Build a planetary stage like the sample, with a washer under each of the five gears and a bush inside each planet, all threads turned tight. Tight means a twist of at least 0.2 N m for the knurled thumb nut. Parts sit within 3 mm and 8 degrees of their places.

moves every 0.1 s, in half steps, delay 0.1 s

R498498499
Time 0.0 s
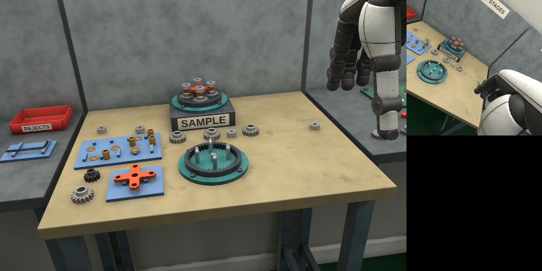C528 R552550364501600500498500600137t521485675i530648677m506649678r482650673l460647646e464462295

Ri499500500m500498500
Ri497500500m500473498r500485502l500497502
Ri494500500m501437479r501441491l502469509
Ri493500499m502423446r502416458l509424494
Rm503444439r503429424l511413454
Rm502477456r501467433l506445432
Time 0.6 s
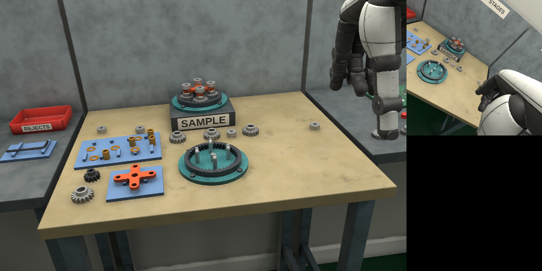C528 R552550364500600500498500600104t521484675i523646677m507573640r484573647l466589650e464462295

Rm501495483r501494465l502484452
Rm500498491r501500492l499503479
Ri499501500m500500494r501501498l501501494
R484500509500504500500t500506501i499496500m500500495l501501495
R464500520500510500500t500511501i500490500
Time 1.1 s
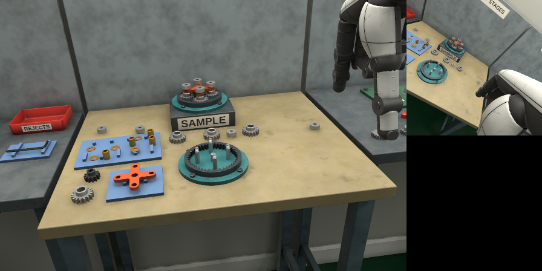C528 R552550364500600500498500600097t521484675i522643678m508562608r486557595l469555587e464462295

R441500533499518498500t500514501i500488500
R420500543499524498500t500513500i500489500
R408502550501526498500t500512500i500488500
R407502553502528499500t500513500i500488500
R406502551500528500500t500513500i500489500
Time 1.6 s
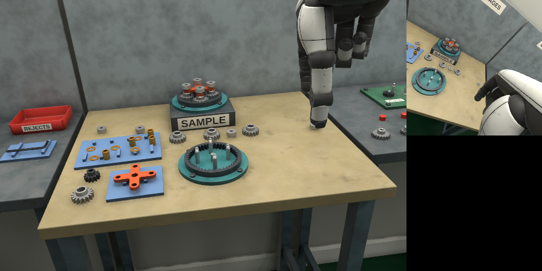C528 R535551374501600500516500599070t522503676i521627678m509562606r486557594l470555585e448456293

R406502551500528500500t500512500i500488495
R408502550502526499500t500510499i500488489
R417500546502524499500t500509493i501488481
R423500544502524499500t500510486i502489484
R428502541502522499500t500507486i502490490
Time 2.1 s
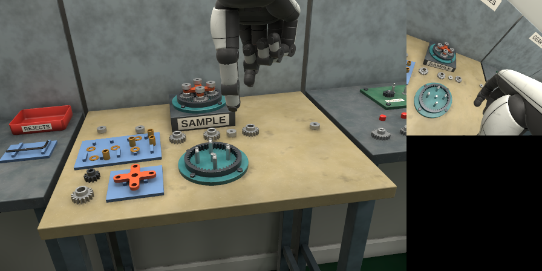C528 R509552389501600500543499590038t522523673i522603662m509562606r486557594l470555585e431453286

R433502537500520500500i502490497
R433502537500520500500t502506490i501494499
R435502537500520500500t502511493i500495500
R435502537501520502500t502511495i500496500
R428502541502522501500t501508499
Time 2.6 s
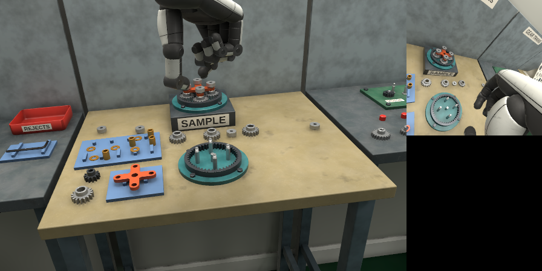C528 R492552398502600500558499582023t523534656i524593657m509562605r486557594l470555585e428453284

R423502544502524499500t501505500
R418504548500526500500t500502500
R412504551500528500500t500502500
R411504552500528500500t500498500
R409504552500528500500t500502498i501495498m500500499r500500498l500500499
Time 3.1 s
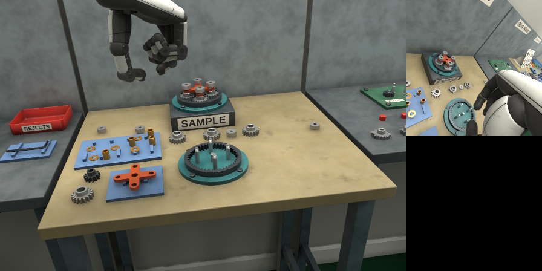C528 R470553411502600500575498566012t524542655i525590657m509562605r486557594l470555585e428453291

R409504552500528500500t500501500i500499500m500500501r500500499l501500500
R411504552501526502500t500503499i500497499m500500499l500500499
R409506552501526502500t500501501i500501501m500500501r500500501l501500500
R411506552500526500500
R411504552500526500500i500501500
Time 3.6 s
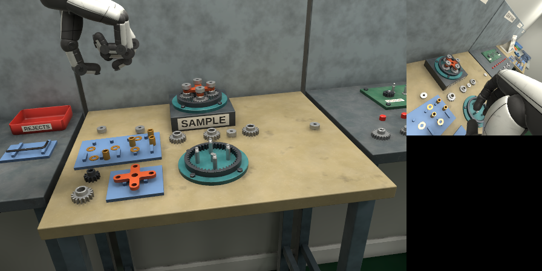C528 R445555426503600500590497543009t524544654i525588656m509561605r486557593l470555584e424458309

R414504549501526502500
R426504541501522502500
R444502532501516502500
R466500520501510502500
R488500508501504502500
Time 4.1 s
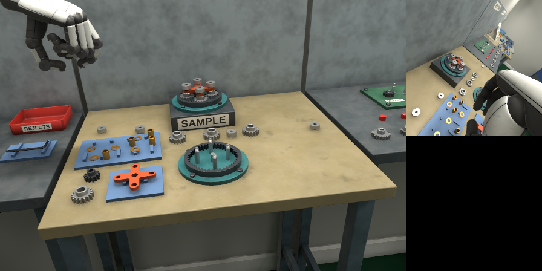C528 R423556438503600500598497521010t524544655i525589656m509561605r486557594l470555584e414468329

hold
hold
hold
hold
hold
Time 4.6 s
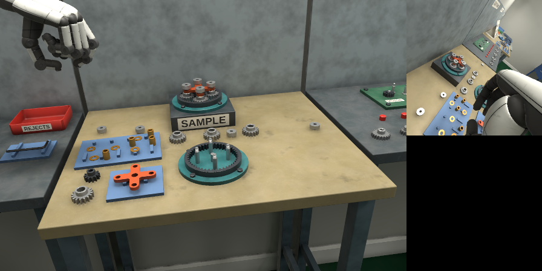C528 R421556440503600500598497520010t524544655i525589656m509561605r486557594l470555584e414469331

R503496497
R505494496
R503496497
hold
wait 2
R501504498
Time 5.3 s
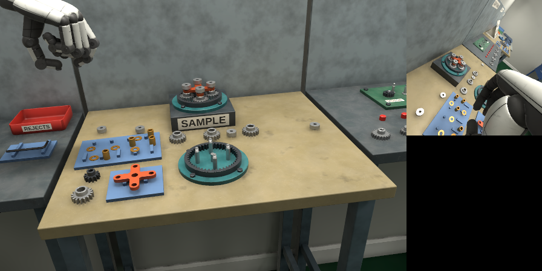C528 R422556440503600500598497520010t524544655i525589656m509561605r486557594l470555584e414469330

R501514498e501516502
R501526498e500532500
R501536498e500542500
R502544499e501544502
R502550499e499544504
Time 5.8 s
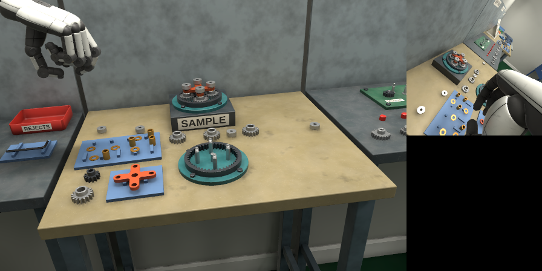C528 R422561439503600500598497520010t524544655i525589656m509561605r486557594l470555584e414475330

R501544498e501540502
R501538498e500540500
R501536498e500540500
R501540498e501542502
R501540498e501542502
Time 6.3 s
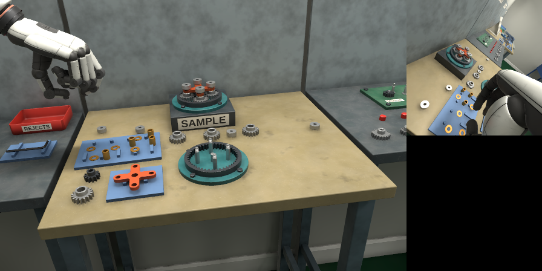C528 R422574440503600500598497520010t524544655i525589656m509561605r486557594l470555584e414486331

R501536498e500542500
R501540498e500542500
R501540498e501542502
R501538498e501542502
R501538498e500542500
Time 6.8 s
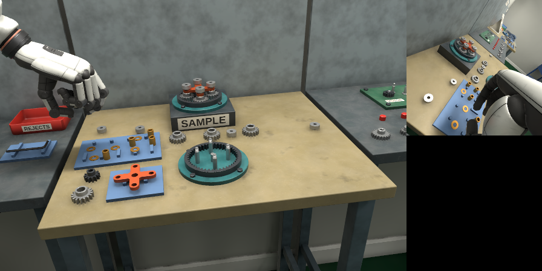C528 R422587439503600500598497520010t524544655i525589656m509561605r486557594l470555584e414500331

R501540498e501542502
R502538499e501542502
R502534499e500540500
R501530498e500540500
R501520498e499532498
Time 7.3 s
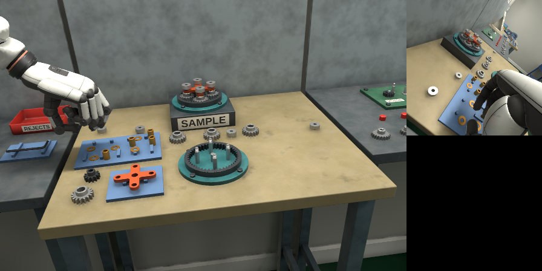C528 R422598440503600500598497520010t524544655i525589656m509561605r486557594l470555584e414511330

R501508498e500516500
hold
hold
hold
hold
hold
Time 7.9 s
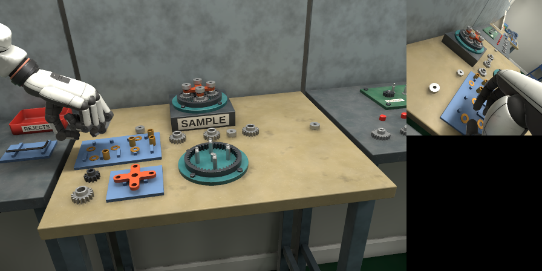C528 R422600439503600500598497520010t524544655i525589656m509561605r486557594l470555584e414513330

R502502499
R502506499
R504510499
R504510501
R504510501
R504510499
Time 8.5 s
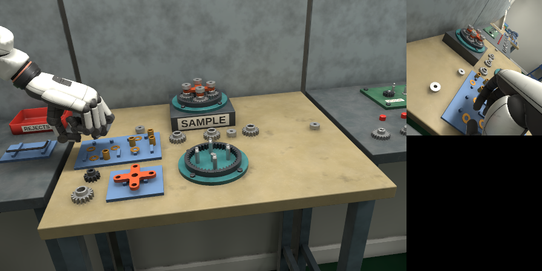C528 R422602440503600500598497520010t524544655i525589656m509561605r486557594l470555584e414513331

R504510499
R504510499
R504510499
R502510499
R502510499
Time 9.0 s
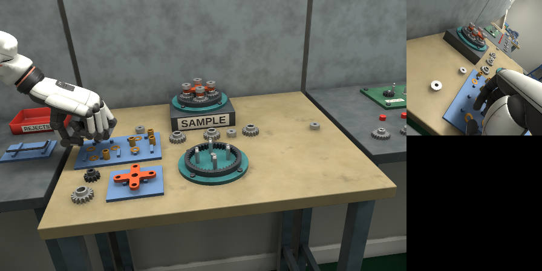C528 R423605440503600500598497520010t524544655i525589656m509561605r486557594l470555584e414514332

R502510499
R501508498
R501504498
hold
R502500499
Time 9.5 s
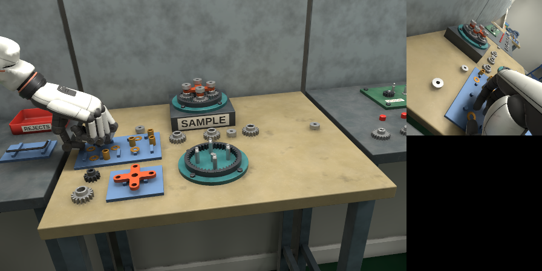C528 R423607440503600500598497520010t524544655i525589656m509561605r486557594l470555584e414514332

R502502499
R501502498
R501502498
hold
R499502498
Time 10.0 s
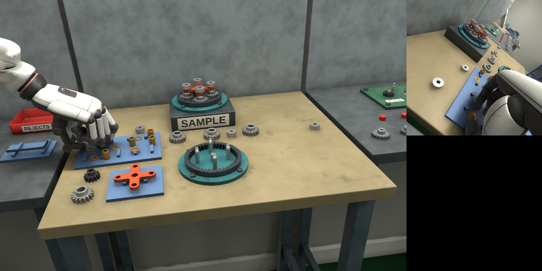C528 R423608440503600500598497520010t524544655i525589656m509561605r486557594l470555584e414515333

R499502498
R501498498
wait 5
R502500499502502499500
hold
R501500498
hold
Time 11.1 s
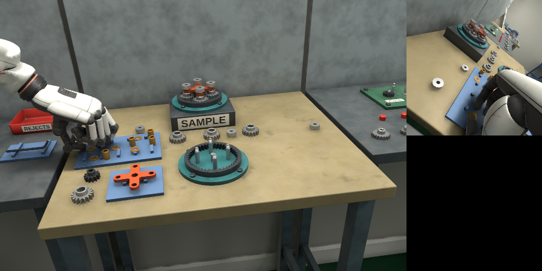C528 R423608440503600501598497519010t524544655i525589656m509561605r486557594l470555584e414515333

hold
Rt500505500i500495500
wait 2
Rt500503500i501495500
hold
Rt500499499i500499499
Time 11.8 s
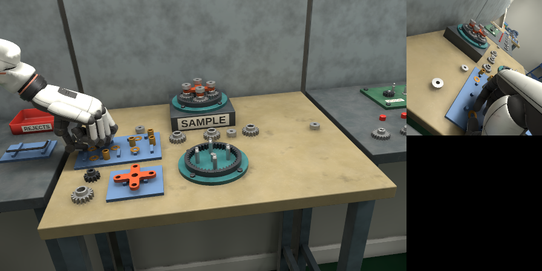C528 R424608440503600501598497519004t524549655i525586657m509561605r486557594l470555584e414515333

R499502498t500502498i500496498m500501497r500500497l500500498
Rt501505497i501494497m500499495r500500496l501500496
R503488497t501506497i501494497m500500495r500500496
R509466495t501507497i501493497m500500495r500500496l501501496
R533454493t501506498m500500495r500500496l501501496
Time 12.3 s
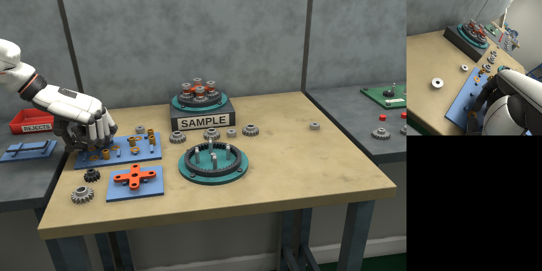C528 R424608440503600501598497519004t524548654i525585656m509561601r486557590l470555581e414514332

R570458489t501504499i501496499m500500496r500501496
R599472483t500503499m500500496r500501496l500501497
R605480481t500504498m500501496r500501496l500501497
R607484481m500501496
R607486481501500498500t501505498i501495498m500501497r499501497l500501498
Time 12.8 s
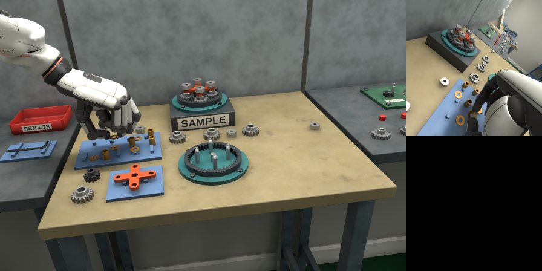C528 R443599437502600501598497519004t524548655i526584657m509562594r486558584l470557576e421509326

R609488480t501506498i501494497m500501497l500501498
R607486481t501507497m500501498r499502498
R605486481i501493496m500501498r500502498l500501498
R604486479
R604488479t501508497i501492496r500502498
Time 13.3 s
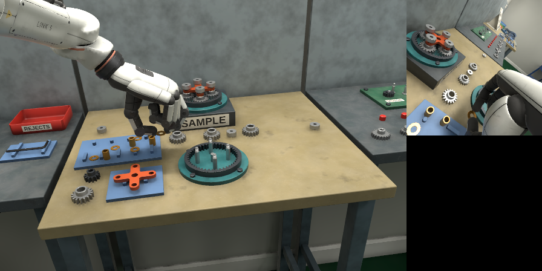C528 R472596432503600501598497519005t525548655i526585657m509564590r486560581l469559573e430506321

R603490482
R591500483
R565514486
R535514492
R513508496
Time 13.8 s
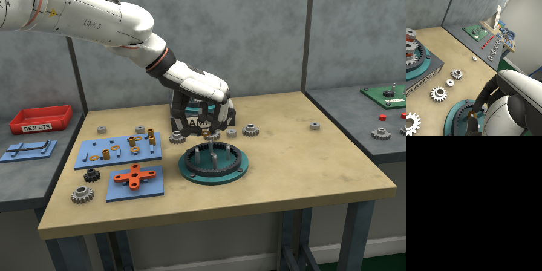C528 R497596428503600501598497519005t525548655i525584657m509564589r486561579l469559572e437506320

hold
R498498499t500506497i501494497
Rt500504498i501496498l500500501
Rm500500502r500499501
Rr500499502l501499502
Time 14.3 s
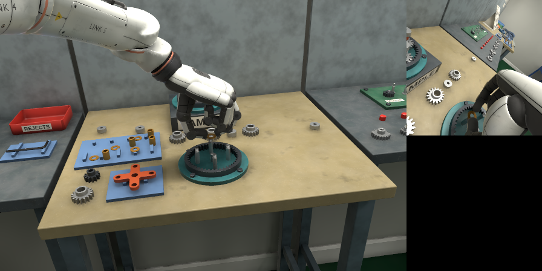C528 R499597428504600501598496519005t524548655i525584657m509564589r486561579l469559572e438507320

R498498499m500499503
hold
hold
hold
R499500496499500498500
R496500495498500499500
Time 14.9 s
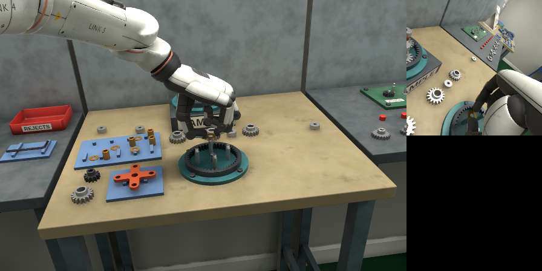C528 R499597428504600501598496519004t524548655i526584657m509563592r486560581l469558574e438507320

R496502495
R497506497498498501500
R499510498
R499510498
R499510498
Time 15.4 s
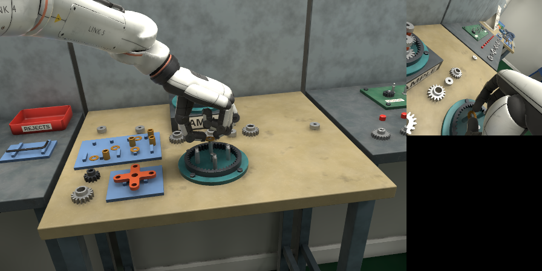C528 R498599427504600499598496520004t524548655i526584657m509563592r486560581l469558574e438507321

R499508498
R499508498
R499508498
R499512498r500500501l501500501
R498512499
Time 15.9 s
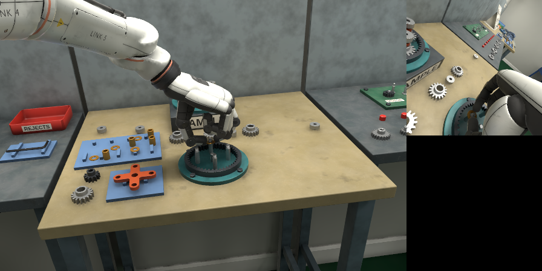C528 R499601427504600500598496520004t524548655i526584656m509563592r486560581l469558574e438507321

R498510499
R499510498m500500501
R499510498t501504499r499499501l500500501
R499506498m500500502
R499504498m500500502r500499502l501499502
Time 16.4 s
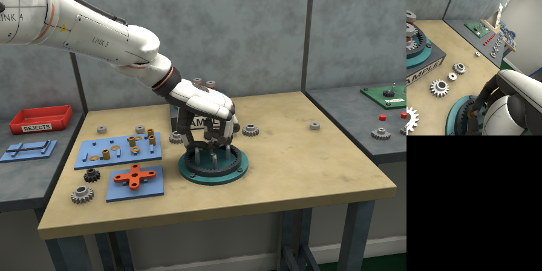C528 R499605427504600500598496520004t524549655i526584656m509563593r486560583l469558575e438508322

hold
hold
hold
Rt500502499i500498499
Rt500501500i500499500l500501500
Rt500499500i500501500l500500499
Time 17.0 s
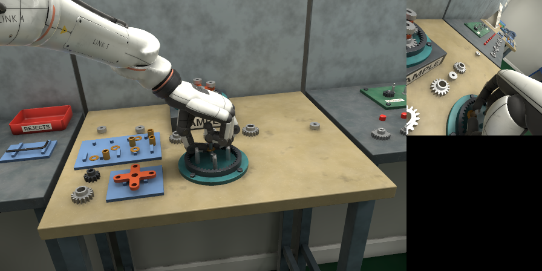C528 R498605427504600500598496520004t524549655i525584656m509563595r486559585l470557577e438508322

Rt500498500i500502500l500500499
Rt500497500i500503500l500499500
Rt500496500i499504500m500500501r500500501l500500501
Rm500499505r500498504l501499505
R499498498m500499507r500497505l501499505
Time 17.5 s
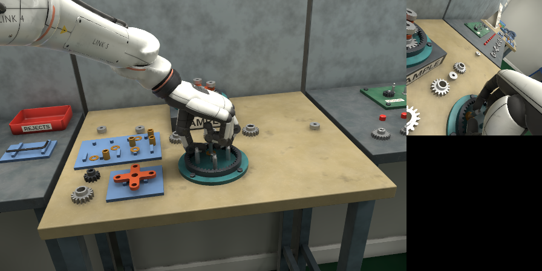C528 R498605427504600500598496520009t524545655i525588657m509563595r486559585l469557577e438508322

Rm500499507r500498505l501499506
Rl500500502
R499488498m500500503r500500503l500500503
R499468498m500501503
R492450502r500501502
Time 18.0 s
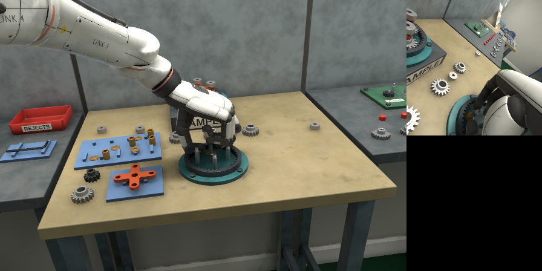C528 R498605427504600500598496520010t524544655i525589657m509561603r486556591l469556583e438508322

R475442507500496500500r500501502
R452452515500490500500
R428476524500484500500
R415500530501482502500
R412508533501484502500
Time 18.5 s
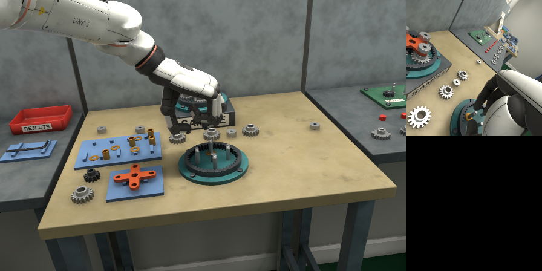C528 R488593431504600500596496527011t524544655i525589657m509562605r486557594l469556585e434506319

R413514532501484502500
R415518530502484501500
R430522524502484501500
R450524516501488502500
R473522507501492504500
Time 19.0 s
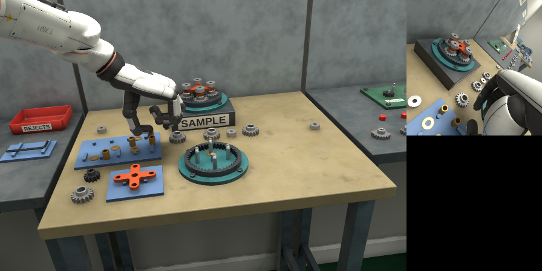C528 R466598440504600501591496541011t524544655i525589657m509562605r486557594l469556585e429507321

R490510503
hold
hold
hold
R500500500
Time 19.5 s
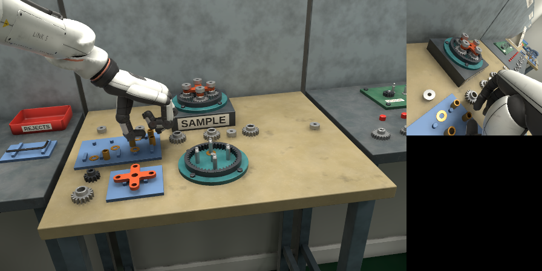C528 R462601441503600502590497544011t524544655i525589657m509562605r486557594l469556585e428507322

R501504502
R502506506
R502508506
R501508504
R502510499
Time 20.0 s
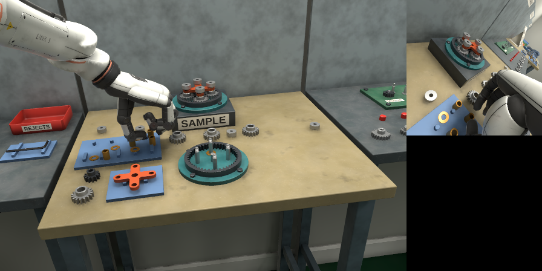C528 R462603443502600502590497544011t524544655i525589657m509562605r486557594l469556585e429508324

R501508498
R499508498
R499510498
R499510498
R501508498
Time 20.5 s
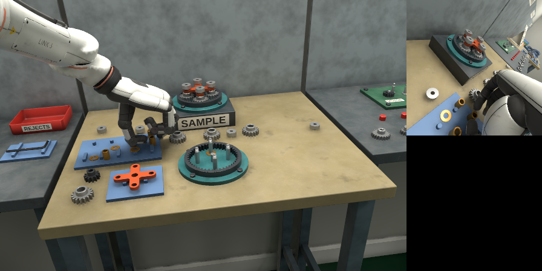C528 R462606443502600502590497544011t524544655i525589657m509562605r486557594l469556585e429508325

R501504498
R501502498
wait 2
R499498498t500502500i500498500
Rt500505500i501495500
hold
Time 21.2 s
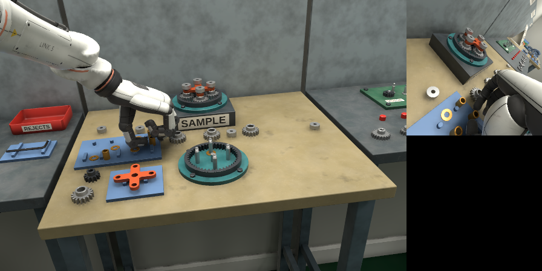C528 R462607443502600502590497544010t524544655i525589657m509562605r486557594l469556585e429509325

Rt500504500i501495500
Ri500495500
Rt500502500i500495500
Rt500499499i500499499r500500499
Rt501502497i501497497m500500497r500500497l501500498
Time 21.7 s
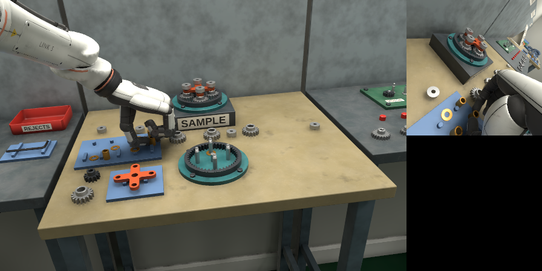C528 R462607443502600502590497544002t524549655i525583657m509562605r486557594l469556585e429509325

Rt501506496i501495496m500499495r500500496l501501496
Ri501494497r500500496
Rt501507498i501494498m500500495r500500496l501501496
R505480496500502500500t500506498m500500495r500500496l501501497
R514460492500504500500i501494498r500500496l501501497
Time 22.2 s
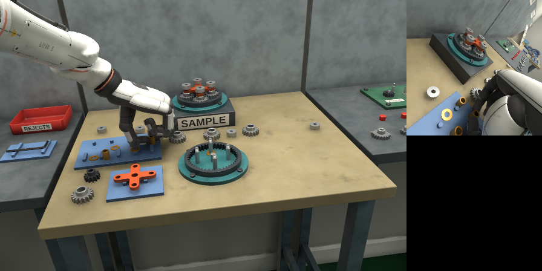C528 R462607443502600502590497544001t525550653i526582656m509561600r486557589l470557580e429509325

R541450483500508500500t500506498i501493497m500500496r500501496l500501497
R571458470499512498500m500500496r499501496l500500497
R591466462501514498500m500500496r499501496l500500497
R595472459501516498500m500501496r499501496l500501497
R597476459501516498500
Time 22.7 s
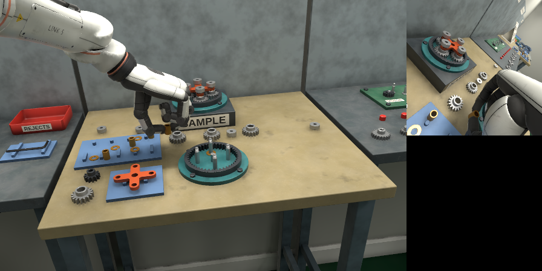C528 R476597437503600502593496537000t524550654i526581656m509562593r486558583l470558575e432506320

R591482460499514498500
R576496467499512498500m500501498r500502499l500501499
R552510477501510498500
R525512487
R509504493499502498500r500502499
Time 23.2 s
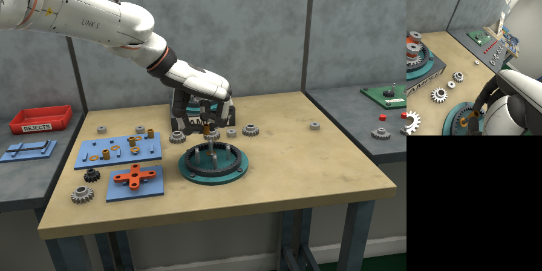C528 R498594428504600502597495525002t524550654i526581656m509563589r486560580l469560573e437505317

hold
hold
hold
R498500501498500499500
R498502501497500497500
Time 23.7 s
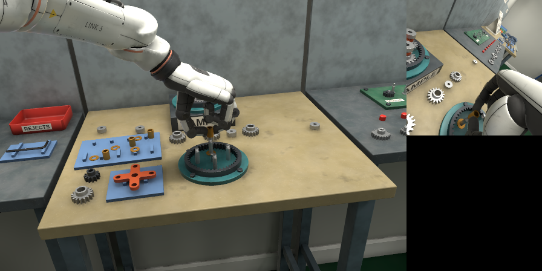C528 R499595428505600502597495524002t524550654i526581656m509564589r486561579l469560572e437505318

R498506501
R499506498
R499508498
R499510498
R499510498
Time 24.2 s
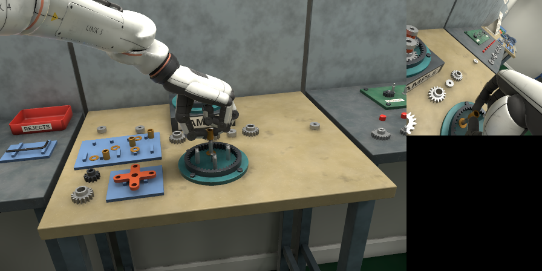C528 R499597428506600501597494524002t524550654i526581656m509564589r486561579l469560572e437506319

R499510496
R499510496
R499510498
R499508498
R499508498
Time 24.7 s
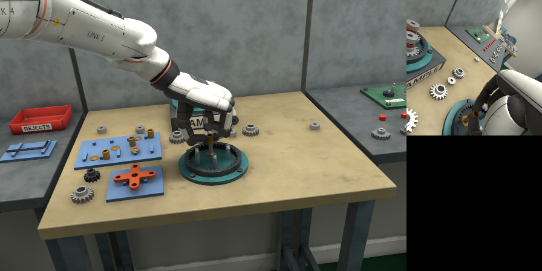C528 R499600428506600501597494524002t524550654i526581656m509564589r486561579l469560572e437507320

R499510498
R499510498
R499508498
R499508498
R499508498
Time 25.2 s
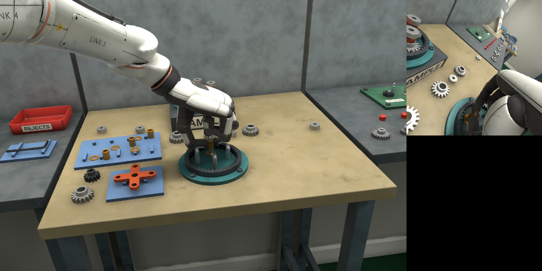C528 R499604428506600501597494524002t524550654i526581656m509564589r486561579l469560572e438507321

R499506498
R499504498
hold
hold
Rt502506498
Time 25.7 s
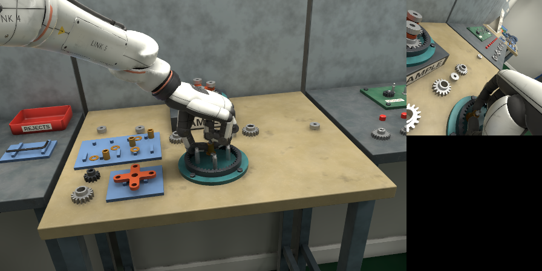C528 R499606428506600501597494524002t524550654i526581656m509564589r486561579l469560572e438507321

Rt501503499i501497499
Rt499500500i500500501
Rt500499500i500501500
Rt500498500i500502499
Rt500498500
